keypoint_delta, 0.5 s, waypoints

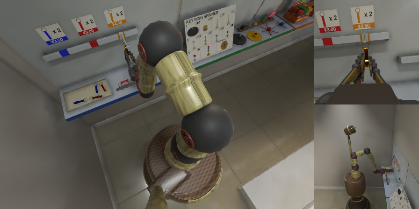R -174 626 656, -43 -5 90, 90 6 43, 11. Base. Camera 825, 0 89 45, 100 0 0

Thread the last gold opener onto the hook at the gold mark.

R502502502509500504490497495
